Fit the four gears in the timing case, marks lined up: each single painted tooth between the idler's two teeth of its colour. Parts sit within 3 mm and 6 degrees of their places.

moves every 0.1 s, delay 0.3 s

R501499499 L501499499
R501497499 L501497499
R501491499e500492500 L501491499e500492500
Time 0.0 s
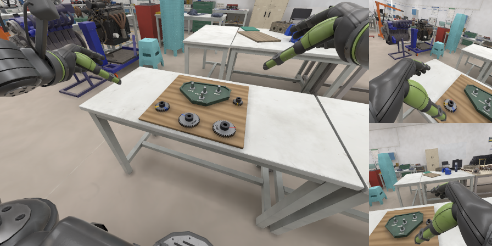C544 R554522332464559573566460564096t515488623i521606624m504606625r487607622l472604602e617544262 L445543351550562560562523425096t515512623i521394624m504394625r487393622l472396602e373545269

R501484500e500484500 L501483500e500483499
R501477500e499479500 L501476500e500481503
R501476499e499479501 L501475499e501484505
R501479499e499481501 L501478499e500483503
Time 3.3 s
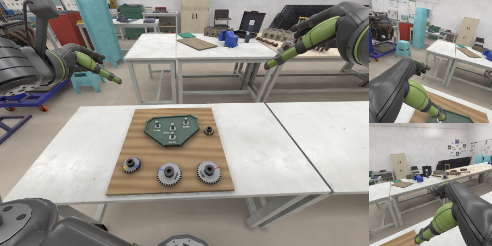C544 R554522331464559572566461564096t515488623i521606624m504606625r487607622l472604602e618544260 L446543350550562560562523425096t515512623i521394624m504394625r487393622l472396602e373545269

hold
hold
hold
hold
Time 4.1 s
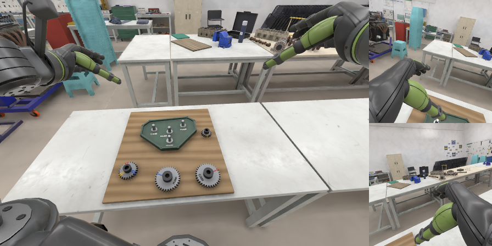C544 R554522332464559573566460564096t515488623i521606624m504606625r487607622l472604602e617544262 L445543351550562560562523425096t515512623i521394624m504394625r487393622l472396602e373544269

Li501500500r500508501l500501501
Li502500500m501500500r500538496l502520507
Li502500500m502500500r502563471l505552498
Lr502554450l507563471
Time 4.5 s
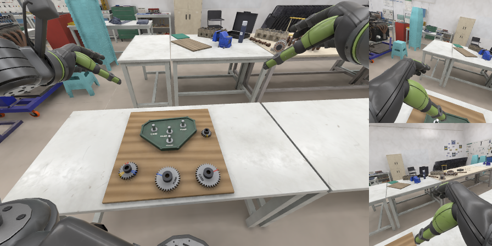C544 R554522332464559573566460564096t515488623i521606624m504606625r487607622l472604602e617544262 L445542351550562560562523425096t515512623i521394624m504394625r487393622l472396602e372544269

Lr502527451l505542452
Lr501505473l502513461
Ll500500482
Lr501500498
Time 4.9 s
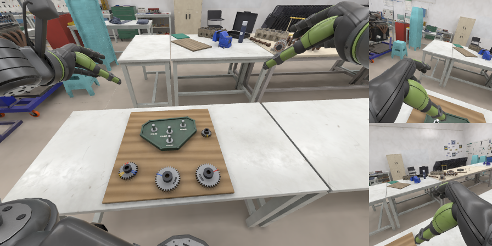C544 R554522332464559573566460564096t515488623i521606624m504606625r487607622l472604602e617544262 L445542351550562560562523425096t515512623i523394624m506394625r489459584l478457589e373544269

L506503501499501502500t500489501i501515501m500512500r500500498l501500498
L515512504496502504500t500488501
L525521508493503507500t500487501i500513500m500512500
L533527512491503509500t500488500i500511500m500512500e530541573
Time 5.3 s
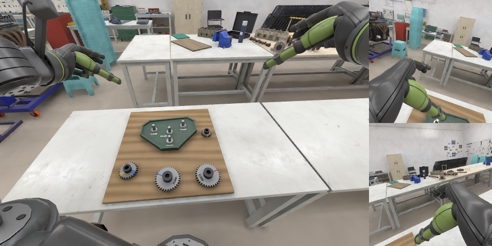C544 R554522332464559573566460564096t515488623i521606624m504606625r487607622l472604602e617544262 L445542351550562560562523425096t515512623i523394624m506394625r490460568l478462561e373544269

L538531514489504511500t500487500i500512500m500512500e539535569
L541533514489505512500t500488500i500512500m500512500
L543536513489505513500t500489500i500505500m500512500
L543536513489505514500t500496500i500505500m501505500
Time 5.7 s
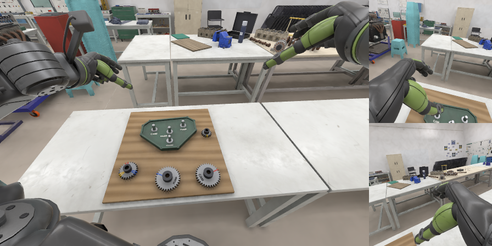C544 R554522332464559573566460564096t515488623i521606624m504606625r487607622l472604602e617544262 L455551354547572552557521420072t515497624i524412625m506409625r490460566l479461560e380556291

L544536513489505514500t500498500m501505500
L544537514490505513500t500497500m500502500e544505529
L543537514490505513500i500502500e541498524
L543537514491505514500t500499500i500501500e546500522
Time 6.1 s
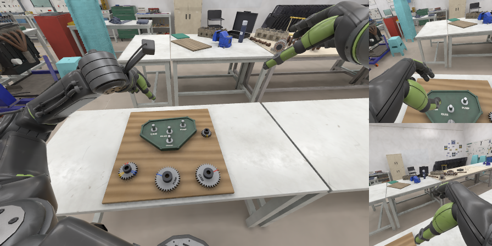C544 R554522331464559573566461564096t515488623i521606624m504606625r487607622l472604602e617544262 L474570360532589533545516412046t515484624i524424626m506423625r490460566l479461560e405568317

L543537514491505514500t500499500e549505519
L543538514491505514500t500499500e550507515
L543537514491505514500e553505512
L544538514492505514500e555505508
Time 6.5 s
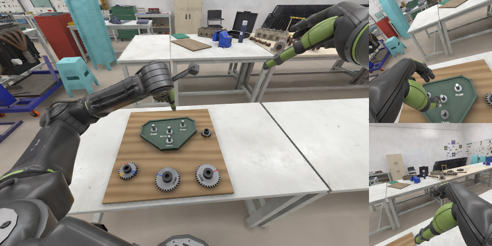C544 R554522331464559573566460564096t515488623i521606624m504606625r487607622l472604602e617544262 L490585364517597519536512408041t515482624i524426625m506425625r490460566l479461560e419568324

L543538514492505514500e558504504
L543538514493505514500e561503499
L539536513494504513500e559503494
L530527510495503510500
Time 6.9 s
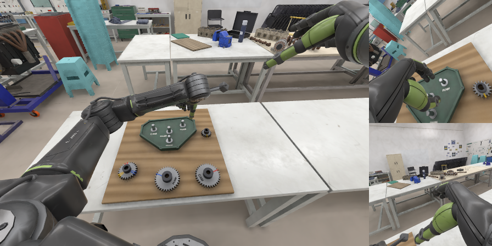C544 R553522331464559573566461564096t515488623i521606624m504606625r487607622l472604602e616543261 L510604370493600503526505404040t515481625i524426625m506425625r490460566l479461560e449570330

L519518506497502506500
L508508503499501502500
hold
hold
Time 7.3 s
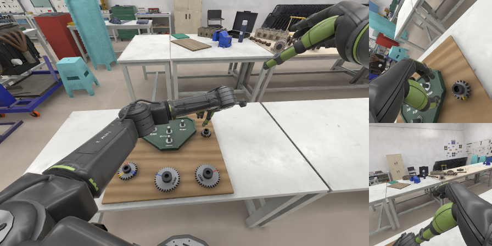C544 R553522331464559573566461564096t515488623i521606624m504606625r487607622l472604602e616544261 L525618375474596495520500402040t515481625i524426625m506425625r490460566l479461560e469571326

L499499499
hold
hold
L499498499
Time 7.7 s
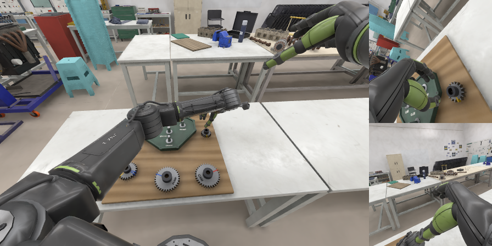C544 R553522331464559573566460564096t515488623i521606624m504606625r487607622l472604602e616544261 L526619375473596495519500402040t515481625i524426625m506425625r490460566l479461560e471571326

hold
L498498499
hold
hold
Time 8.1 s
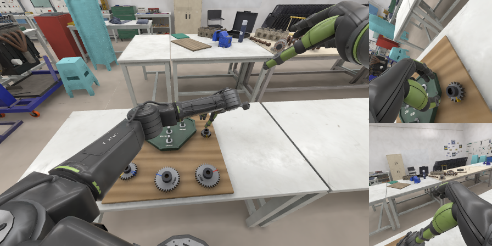C544 R553522331464559573566461564096t515488623i521606624m504606625r487607622l472604602e616544261 L526619375473596495519500402040t515481625i524426625m506425625r490460566l479461560e471571326

L506503494
L511507490
L509513492
L504518496
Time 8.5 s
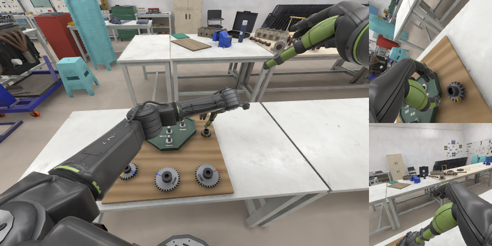C544 R553522331464559573566461564096t515488623i521606624m504606625r487607622l472604602e616544261 L526619375473596495520500402040t515481625i524426625m506425625r490460566l479461560e470571326

L501517498
L500513499
L499511499
L498509499
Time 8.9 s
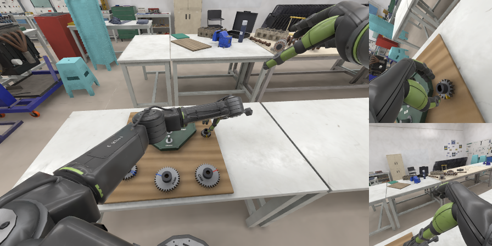C544 R553522331464559573566461564096t515488623i521606624m504606625r487607622l472604602e616544262 L530626372473596495520500402040t515481625i524426625m506425625r490460566l479461560e474574325

L498506500
L499504500
L499502499500501500500
hold
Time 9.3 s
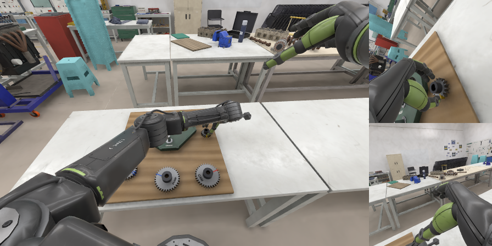C544 R553522331464559573566461564096t515488623i521606624m504606625r487607622l472604602e616544261 L530631372473596495520500402040t515481625i524426625m506425625r490460566l479461560e474577323

hold
hold
hold
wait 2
L498498500
